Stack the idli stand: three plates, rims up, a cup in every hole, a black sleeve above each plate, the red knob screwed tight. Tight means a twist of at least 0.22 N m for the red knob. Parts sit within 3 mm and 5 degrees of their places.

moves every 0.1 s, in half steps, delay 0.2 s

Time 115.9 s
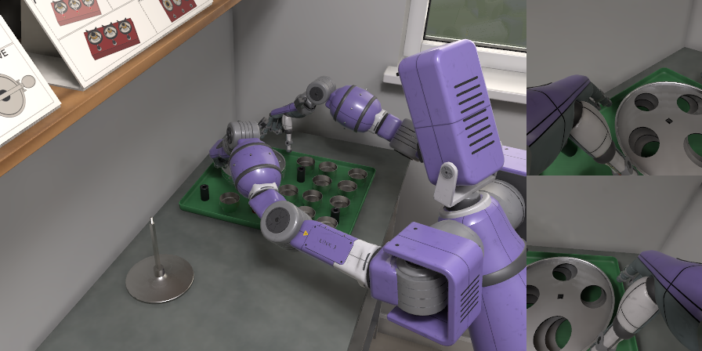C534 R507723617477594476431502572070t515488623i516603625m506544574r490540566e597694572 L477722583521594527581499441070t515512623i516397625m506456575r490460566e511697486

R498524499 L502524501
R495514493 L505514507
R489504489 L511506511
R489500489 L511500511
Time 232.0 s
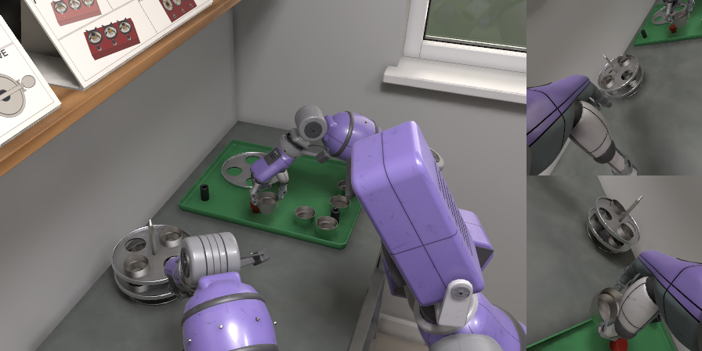C534 R494707523495599513408501460031t515514624i515577626m506544563r489542556e587688533 L469681418500600500550500414066t515508624i515398625m506456574r490460566e505665334

R418488426500486500500
R418490426499486502500
R421488428500486503500
R418488426500486503500
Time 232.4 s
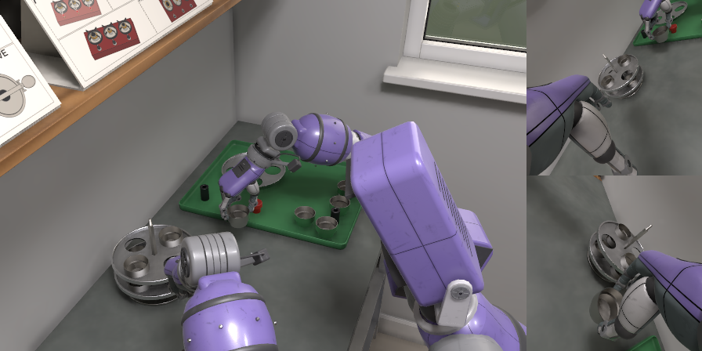C534 R478705509494599512412501452031t515514624i515577626m506544563r489542556e568682533 L469681418500600500550500414066t515508624i515398625m506456574r490460566e505665334

R418488426500486500500
R420488427500486500500e412474469
R423488430500486503500e417474466
R430488437500486503500e423480462
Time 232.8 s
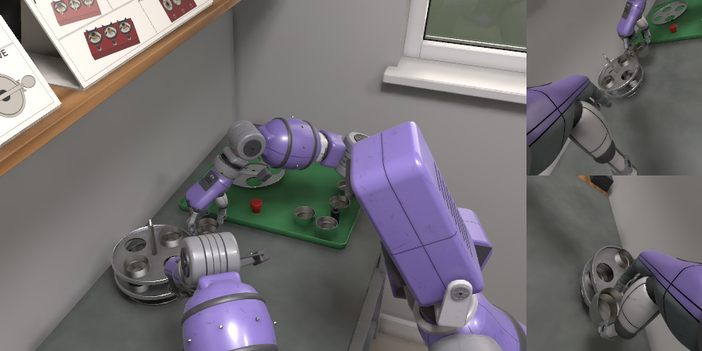C534 R461702493493599511418501443031t515514624i515577626m506544563r489542556e548677528 L469681418500600500550500414066t515508624i515398625m506456574r490460566e505665334

R445494450500488500500e437488466
R460496464499492502500e459492475
R479498481
hold
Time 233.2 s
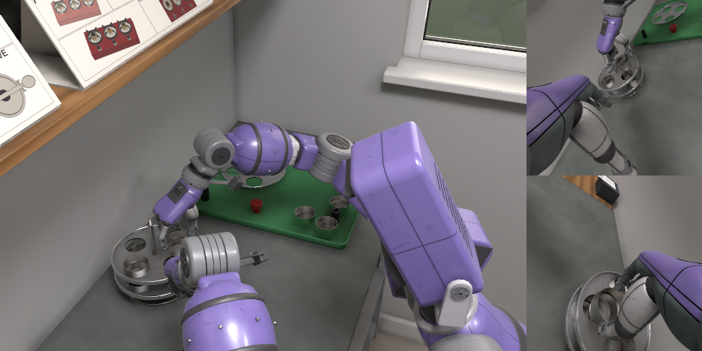C534 R449701481492599511423500436031t515514624i515577626m506544563r489542556e535674521 L469681418500600500550500414066t515508624i515398625m506456574r490460566e505665334

R500498500
hold
R500502500
R502520501
R500536503
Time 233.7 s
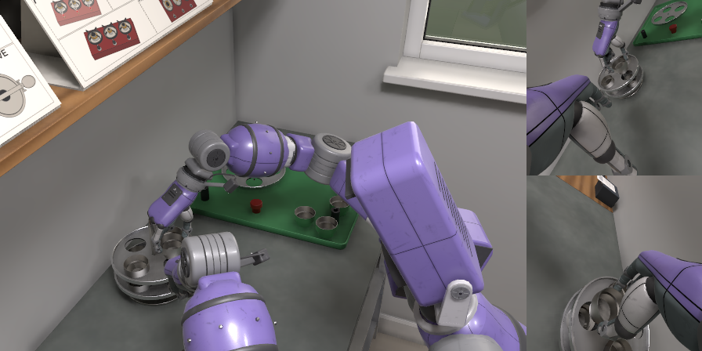C534 R448701480491599510423500436031t515514624i515577626m506544563r489542556e534674521 L469681418500600500550500414066t515508624i515398625m506456574r490460566e505665334

R500540503
R500538503t500509499i501491499m500501500r500501500
R500532500t500503500i500497500m500501500r500501500
R500528500t500499500i500501500m500499500r500499500
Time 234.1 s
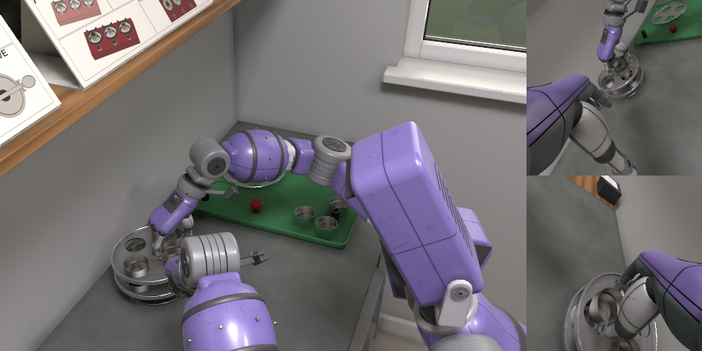C534 R448709481491599510423500436032t515514624i515577626m506544563r489543556e535677522 L469681418500600500550500414066t515508624i515398625m506456574r490460566e505665334

R500516500t500499500i500501500m500499500r500499500
Rt500498500i500502500
Rt500498500i500502500
Rt500496500i500504500
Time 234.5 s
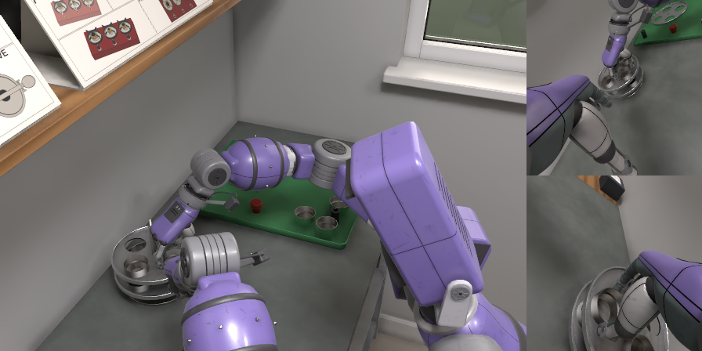C534 R448712481491599511423500436034t515512624i515579626m506544563r489542556e536679522 L469681418500600500550500414066t515508624i515398625m506456574r490460566e505665334

Rt500498500i500504500m500500503r500499502
Rm500500506r500499505
R500496500m500499507r501499505
R500480500t500501500m500500506r501499506
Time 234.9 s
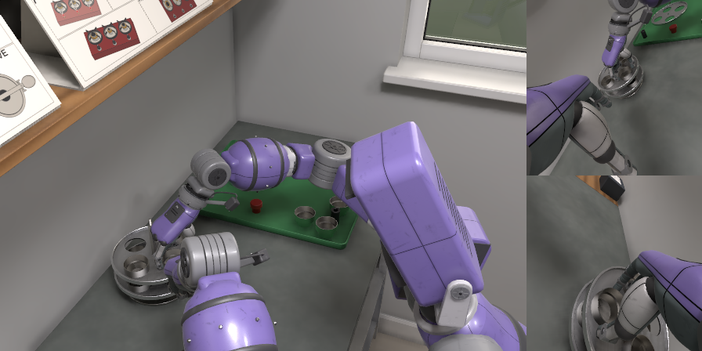C534 R448712481491599510423500436039t515509625i515583626m506544564r489541557e536679522 L469681418500600500550500414066t515508624i515398625m506456574r490460566e505665334

R502460501t500498500i500503500m500500505r500499505
R515444510m500500504
R533440523503500500500r500500502e523480510
R556468542m500500501e553490526
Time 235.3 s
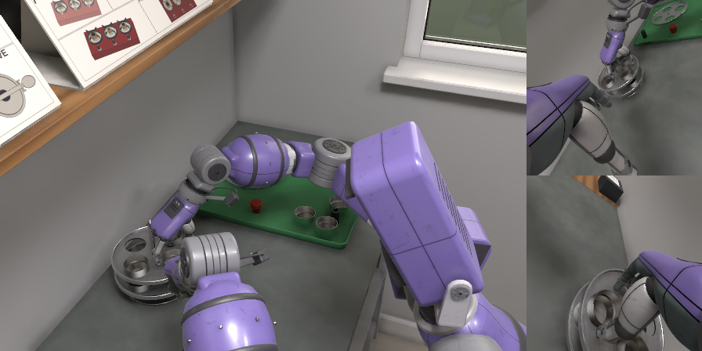C534 R449706481491599510423500436040t515509625i515585626m506543572r490540564e536676522 L469681418500600500550500414066t515508624i515398625m506456574r490460566e505665334

R574502555503500502500
R582520561
R582520561503500502500
R583520560
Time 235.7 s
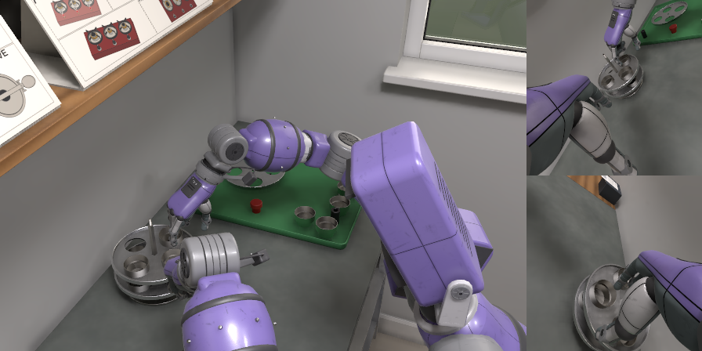C534 R461702491489599513423500436042t515508625i515586626m506543574r490540566e551678529 L469681418500600500550500414066t515508624i515398625m506456574r490460566e505665334

R583520560503500500500
R581520559503500500500
R582522561503500502500
R583520560503500502500
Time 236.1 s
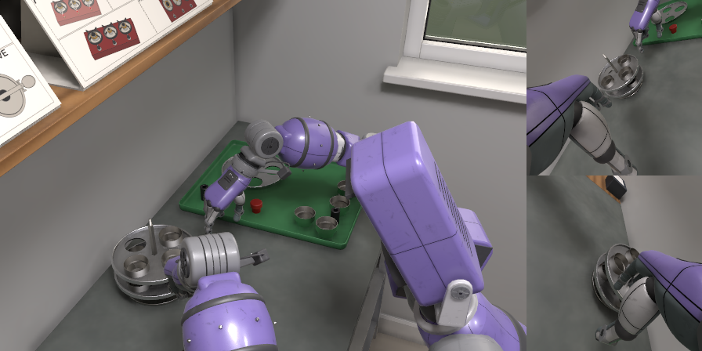C534 R479706504488598515423500436042t515507625i515586626m506543574r490540566e571683534 L469681418500600500550500414066t515508624i515398625m506456574r490460566e505665334

R583520560e586526494
R581520559503500500500e581530487 Le499502502
R583520563504500501500e580532482
R580518560
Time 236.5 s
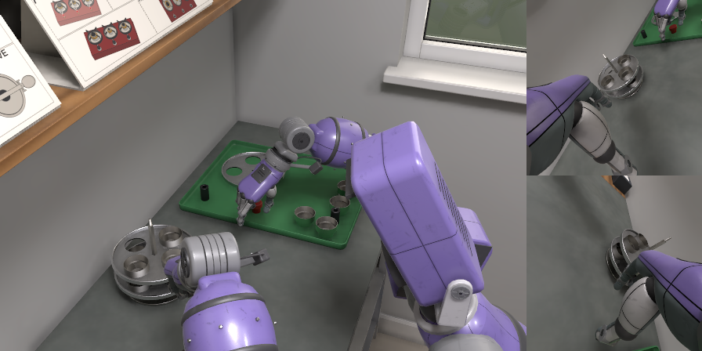C534 R496711518486598517423500436042t515507625i515586626m506543574r490540566e591689533 L469681418500600500550500414066t515508624i515398625m506456574r490460566e505666334

R580522560502500501500
R577520558502500501500
R572518554503500500500
R555512540503500500500
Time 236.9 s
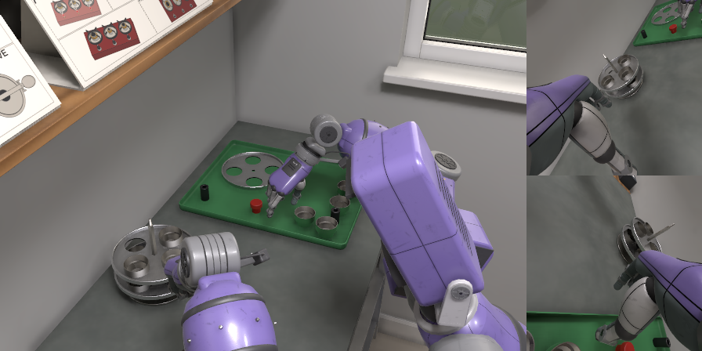C534 R514715531484597519423500436042t515507625i515586626m506543574r490540566e607694527 L469681418500600500550500414066t515508624i515398625m506456574r490460566e505665334

R539510528e524516486
R519504515
R506502505
hold
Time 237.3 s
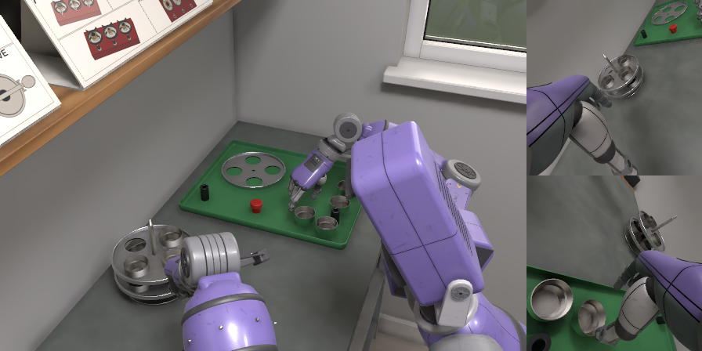C534 R524717539484597520423500436042t515507625i515586626m506543574r490540566e613697524 L469681418500600500550500414066t515508624i515398625m506456574r490460566e505666334

hold
R503514502502500501500
R505530507
R505538507
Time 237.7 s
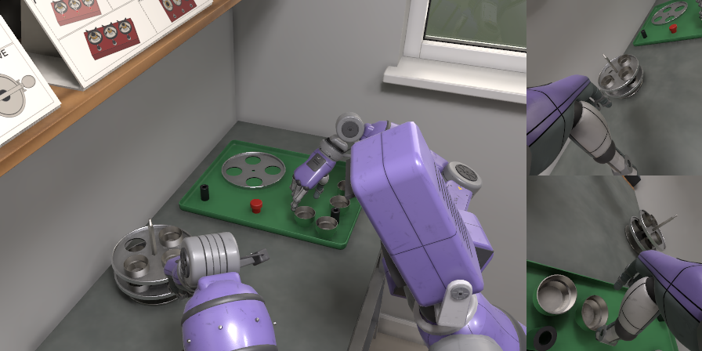C534 R525718539484597520423500436042t515507625i515586626m506543574r490540566e613697524 L469681418500600500550500414066t515508624i515398625m506456574r490460566e505665334

R503536502t500502500i500499500
R500532500t500508500i500493500
R500524500t500511500i500490500
R501516498t500511500i500489500
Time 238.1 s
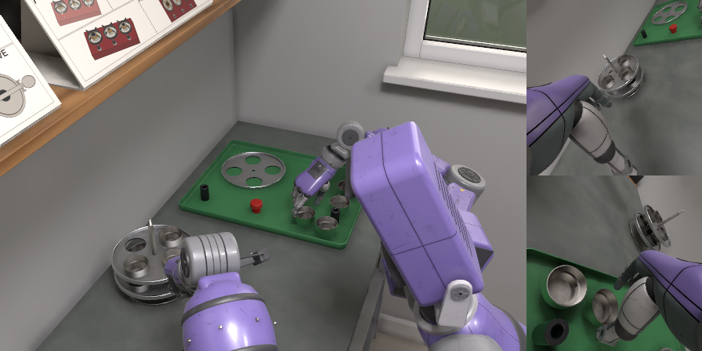C534 R525725540483596520423500436041t515508625i515586626m506543574r490540566e615698523 L469681418500600500550500414066t515508624i515398625m506456574r490460566e505665334

Rt500499500i500500499
R500502500t500503499i500496499m500500499r500500499
Rt501508499i501492499m500500497r500500497
Rt501510499i501490499
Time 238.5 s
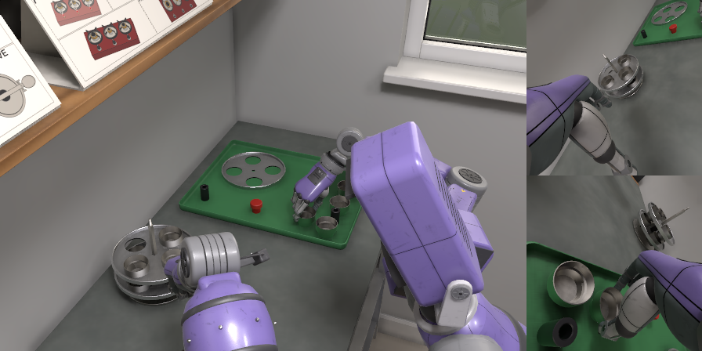C534 R525728540483596521423500436033t515514625i515580625m506543574r490540566e616698522 L469681418500600500550500414066t515508624i515398625m506456574r490460566e505665334

Rt501512499i501488499m500500497r500500497
Ri501488499m500500497r500500497
Rm500500497
R500496500m500500497r500500497
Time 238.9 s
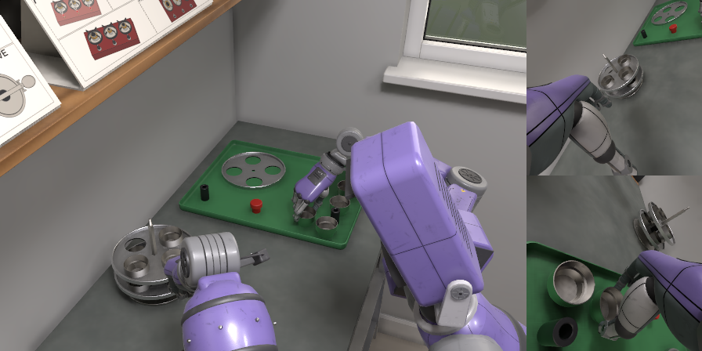C534 R525728540483596520423500436031t515515624i515578625m506543571r490540562e616698522 L469681418500600500550500414066t515508624i515398625m506456574r490460566e505665334

R500478500m500500497r500501497
R497456500e489498507
R488432496t500512498m500500497r500501498
R472420491500498500500
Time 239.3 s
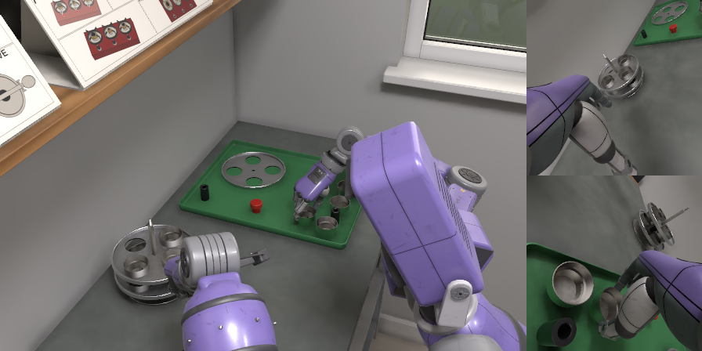C534 R525725540483596520423500436031t515515624i515578625m506543567r490541558e615698523 L469681418500600500550500414066t515508624i515398625m506456574r490460566e505665334

R442434477
R413456468500498500500m500501498r500501499
R404472463500496500500e420476531
R400476462e412478528
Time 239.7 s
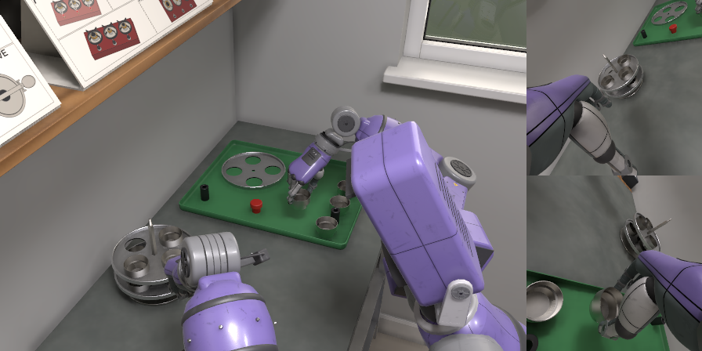C534 R514710535483597520424500435031t515515624i515578625m506544564r490542557e603692529 L469681418500600500550500414066t515508624i515398625m506456574r490460566e505665334

R400476462500498500500
R400476462500496500500
R400476462
R402476464500498503500
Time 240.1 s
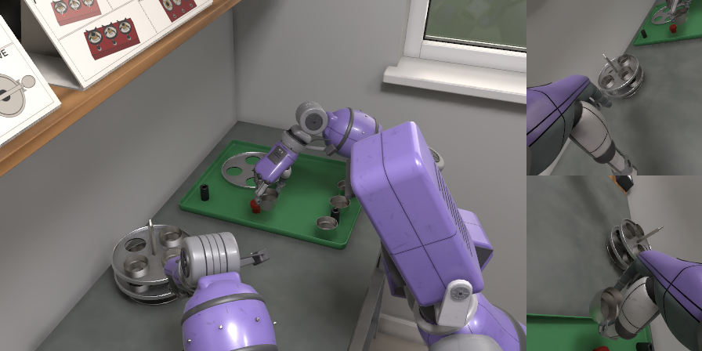C534 R495705528484597520425501433031t515515624i515578625m506544563r490542556e583686534 L469681418500600500550500414066t515508624i515398625m506456574r490460566e505665334

R402476464500496503500
R403476462
R401478461502498501500
R400480459502496501500e403472472
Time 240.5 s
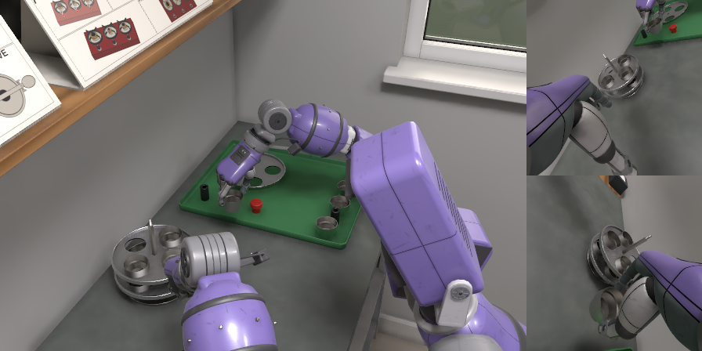C534 R474700520482597519427500431031t515515624i515578625m506544563r490542556e563681533 L469681418500600500550500414066t515508624i515398625m506456574r490460566e505665334

R400488459e409472467
R402492459502498501500
R404500458
R402508456
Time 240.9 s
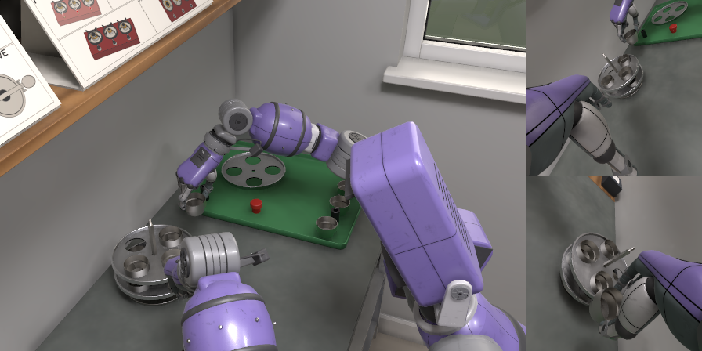C534 R452697511482597519429501430031t515515624i515578625m506544563r490542556e542675525 L469681418500600500550500414066t515508624i515398625m506456574r490460566e505665334

R406514454
R412518457
R433518465500500503500
R456514478
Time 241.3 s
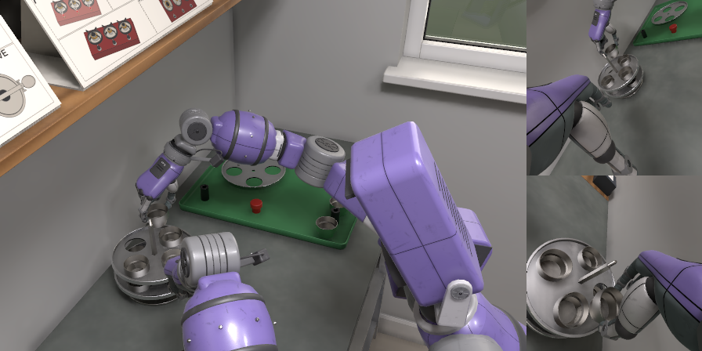C534 R432698501483597519429501429031t515515624i515578625m506544563r490542556e523673512 L469681418500600500550500414066t515508624i515398625m506456574r490460566e505665334

R479506491
R494500498t502512499m500501500r500501499
hold
hold
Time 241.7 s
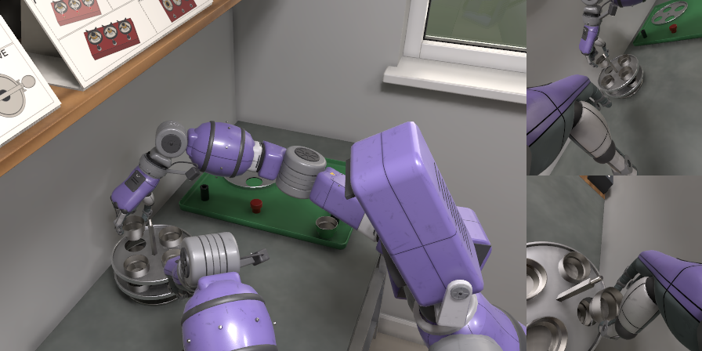C534 R424701496482597519429500429031t515515624i515578625m506544563r490542556e518674507 L469681418500600500550500414066t515508624i515398625m506456574r490460566e505665334

hold
hold
R500520500e502500504
R500538500
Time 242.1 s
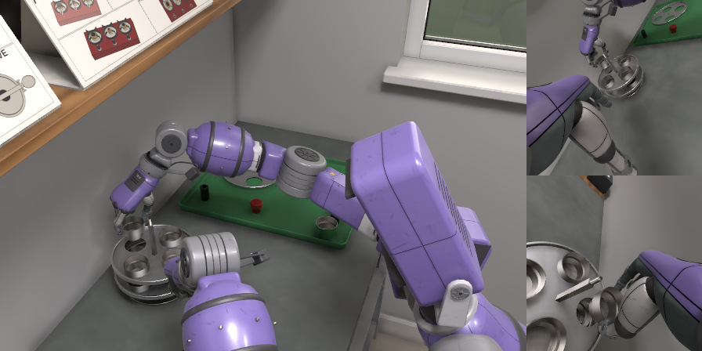C534 R424701496481596519429500429031t516515624i515578625m506545563r490543555e518674507 L469681418500600500550500414066t515508624i515398625m506456574r490460566e505665334

R500542500
R500536500t500509499i501491499
R500532500t500503500i500497500
R500528500t500499500i500501500
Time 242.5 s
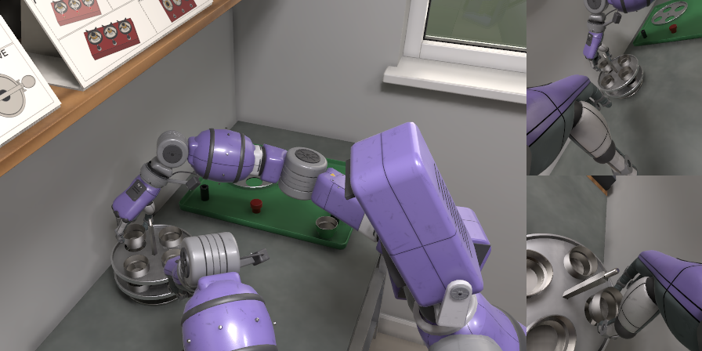C534 R424709496481596519429500429031t516515624i515578625m506545563r490543555e520676509 L469681418500600500550500414066t515508624i515398625m506456574r490460566e505666334

R500516500t500499500i500501500
Rt500498500i500502500
Rt500498500i500502500
Rt500496500i500504500
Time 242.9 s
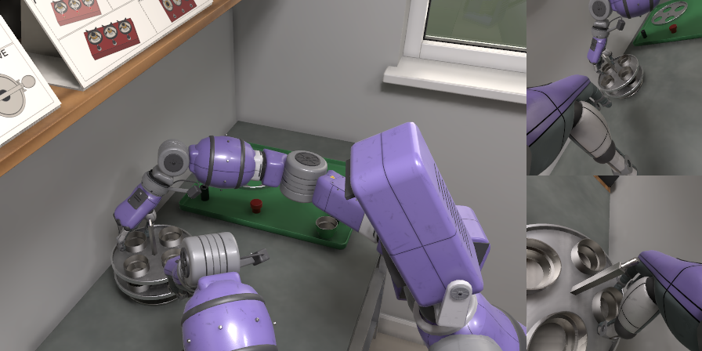C534 R424712496481596519429500429034t516513625i515580626m506545563r490543555e520678510 L469681418500600500550500414066t515508624i515398625m506456574r490460566e505666334

Rt500497500i500503500m500499503r500499503
Rm500499506r500499505
R500496500r500499505
R500478500m500500506r500499505
R500458500t499503500i500498500m500499507r500498506
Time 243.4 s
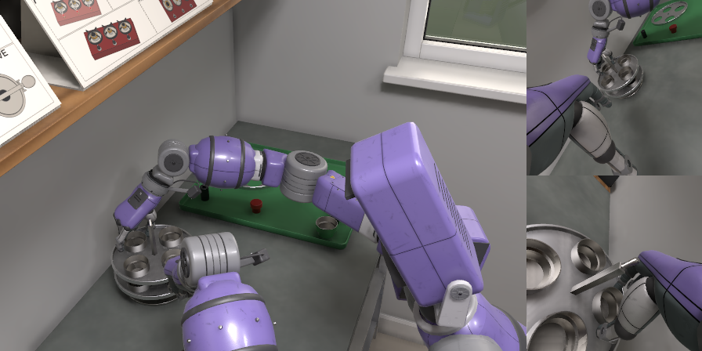C534 R424712496481596519429500429039t515510625i515584626m506544567r490542559e520678510 L469681418500600500550500414066t515508624i515398625m506456574r490460566e505666334

R503446505498502499500t499509500i500492500
R508446516497504500500t500501500i501498500m500500503
R514464531493514499500t501506499i501494499m500500499r500500499
R519488543486526499500t500502500i500496500m500501500r500500501
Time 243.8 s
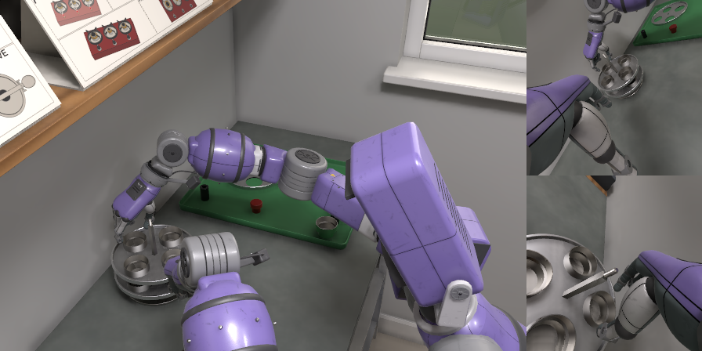C534 R424703497482597518429500430032t515515625i515579626m506543574r490540565e519674508 L469681418500600500550500414066t515508624i515398625m506456574r490460566e505666334

R525504553483532499500t500503500r500500501
R527512557483532499500t500504500i500497500m500500501e544508537
R529514561483532499500i500496500m500499500
R529514561483532499500t500501500i500498500
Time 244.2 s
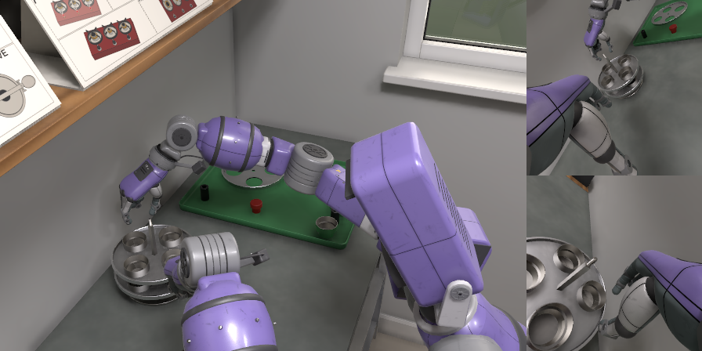C534 R429701506485598512417494445027t515517624i515575626m506544574r490540566e526675515 L469681418500600500550500414066t515508624i515398625m506456574r490460566e505666334

R529516561483532499500t500501500i500498500
R529514561482532501500i500501500
R529514561482532501500
R529516561483532499500
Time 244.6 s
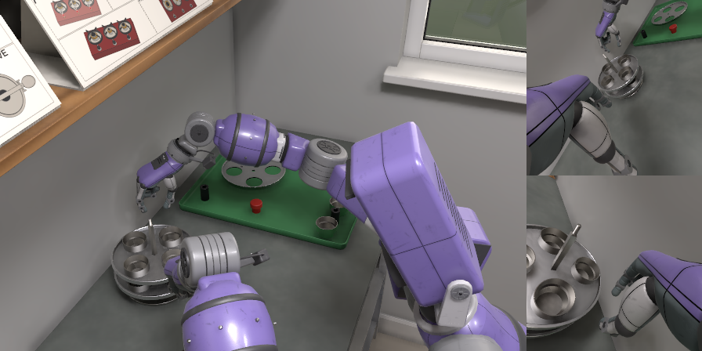C534 R435704519487599502406488467023t515520624i515573625m506543574r490540566e535678522 L469681418500600500550500414066t515508624i515398625m506456574r490460566e505666334

R530514559483532499500
R530514559483534499500
R530516562481534498500
R530516562481532498500
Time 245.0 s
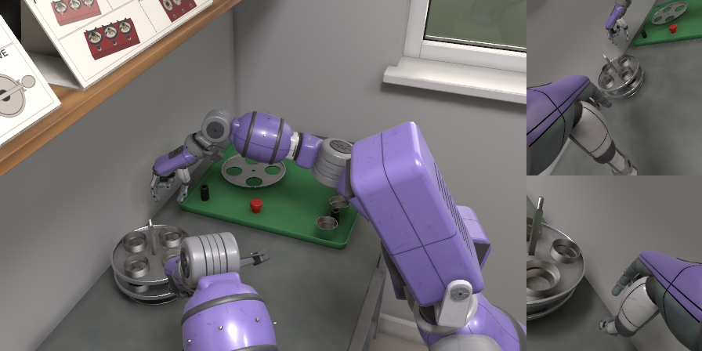C534 R441707532487599492401486492023t516520624i515574625m506543574r490540566e543680526 L469681418500600500550500414066t515508624i515398625m506456574r490460566e505666334

R529514561483532499500e530502513
R529514561483532499500e530500511
R530514562483532499500
R530516559483532499500
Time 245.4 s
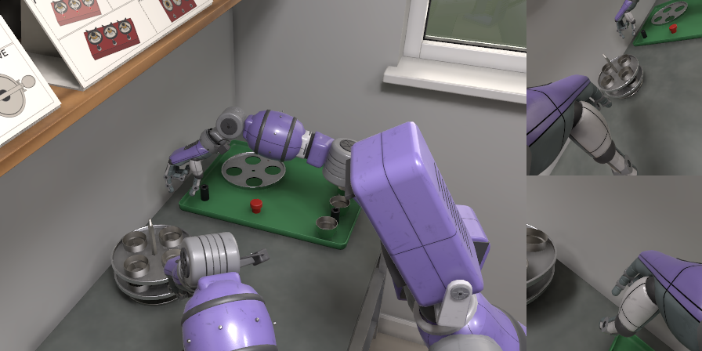C534 R447710545484597482403488519023t516520624i515574625m506543574r490540566e548681529 L469681418500600500550500414066t515508624i515398625m506456574r490460566e505666334

R530516559483532499500
R532516560483534499500
R530514559484532500500
R530514556484530500500
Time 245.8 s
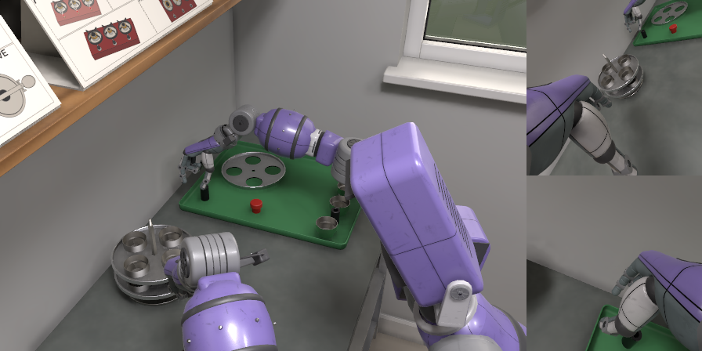C534 R453714557480594473410493543023t516520624i515574625m506543574r490540566e553682530 L469681418500600500550500414066t515508624i515398625m506456574r490460566e505666334

R525512550486528499500
R519510538488522499500
R509506517
hold
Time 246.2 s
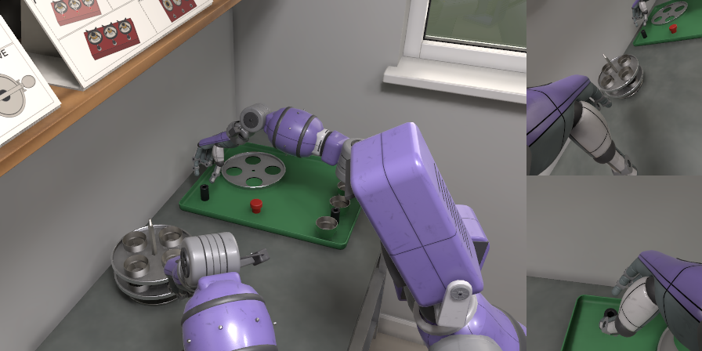C534 R459716568474591468421499562023t515520624i515574625m506543574r490540566e554683531 L469681418500600500550500414066t515508624i515398625m506456574r490460566e505666334

R500500500
hold
R500502500
R497514500500502500500
R496528499
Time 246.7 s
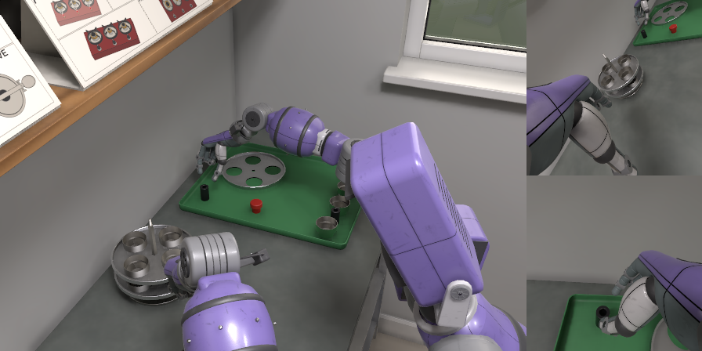C534 R460717570473591467423500564023t515520624i515574625m506543574r490540566e554683531 L469681418500600500550500414066t515508624i515398625m506456574r490460566e505666334

R491534493
R487536487t500502500i500497500
R489532489t500508500i500492500
R497528495t499512500i500488500
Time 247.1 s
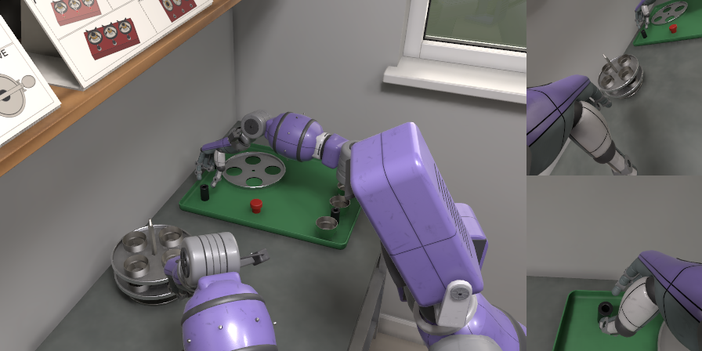C534 R458723569473591467424500564023t516520624i515573625m506543574r490540566e554685531 L469681418500600500550500414066t515508624i515398625m506456574r490460566e505666334

R500516500t499511500i500488500m500501500
Rt500502499i500496499
Rt501506498i501493498m500500498r500500498
Rt501510496i502490496m500500497r500500497
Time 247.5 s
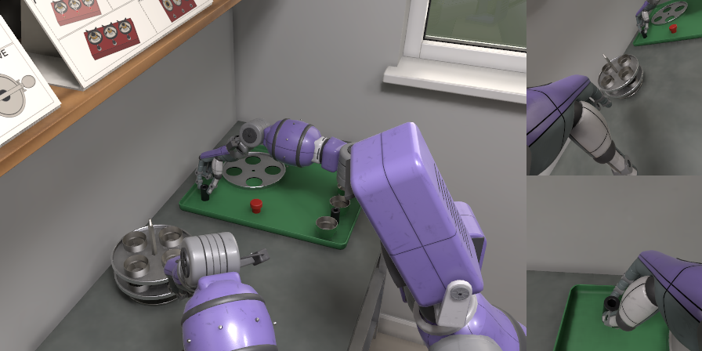C534 R457727568473591468424500564009t515529625i515563626m506544574r490540566e554686531 L469681418500600500550500414066t515508624i515398625m506456574r490460566e505666334

Rt501511497
Rt501511497i501490497m500500497r500500497
Rm500500497r500500497
Rm500500497
